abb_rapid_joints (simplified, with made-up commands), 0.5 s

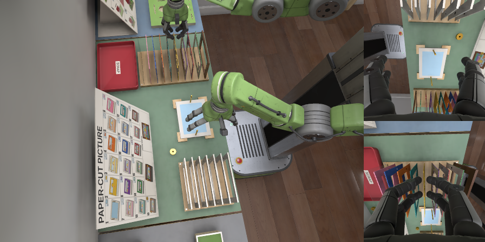R joints 16 -3 65 43 131 133 -65, 524 -323 167, 0 0 -100, -100 -1 0, 9, tips 18 -12 146, 18 12 146, -18 12 146, -18 -12 147. L joints -18 -12 47 83 105 165 -57, 442 81 170, 0 0 -100, 100 1 0, 126, tips 18 83 142, 18 -83 142, -18 -83 142, -18 83 142. Torso joints 804. Base. Camera 621 342 941, -9 -34 -94, -99 13 5
T_ROB_R: MoveAbsJ [15.9,-3.4,65.2,43.2,131.4,132.7,-65.2], v10, fine, tool0;
T_ROB_R: g_MoveTo 8.5;
T_ROB_R: Set_thumb [18.3,-12.3,146.2];
T_ROB_R: Set_index [18.4,12.2,146.1];
T_ROB_R: Set_middle [-18.4,11.8,146.2];
T_ROB_R: Set_ring [-18.4,-12.0,146.6];
T_ROB_L: MoveAbsJ [-17.9,-11.6,46.7,83.3,104.5,165.0,-57.1], v10, fine, tool0;
T_ROB_L: g_MoveTo 126.1;
T_ROB_L: Set_thumb [18.4,82.6,141.8];
T_ROB_L: Set_index [18.4,-82.8,141.8];
T_ROB_L: Set_middle [-18.4,-82.8,141.8];
T_ROB_L: Set_ring [-18.4,82.8,141.8];
Set_torso [804.4];
Set_base [0.0,0.0,0.0];

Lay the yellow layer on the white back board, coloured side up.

T_ROB_R: MoveAbsJ [15.9,-3.4,64.7,43.4,131.9,132.1,-64.7], v10, fine, tool0;
T_ROB_R: g_MoveTo 9.1;
T_ROB_R: Set_thumb [18.3,-12.6,146.3];
T_ROB_R: Set_index [18.4,12.8,146.3];
T_ROB_R: Set_middle [-18.4,12.4,146.4];
T_ROB_R: Set_ring [-18.4,-12.3,146.1];
T_ROB_L: MoveAbsJ [-18.0,-11.9,47.1,83.3,104.5,165.1,-57.2], v10, fine, tool0;
T_ROB_L: Set_thumb [18.4,82.9,141.7];
T_ROB_L: Set_index [18.4,-83.2,141.6];
T_ROB_L: Set_middle [-18.4,-83.2,141.6];
T_ROB_L: Set_ring [-18.4,83.2,141.6];
Set_base [0.1,0.0,0.0];
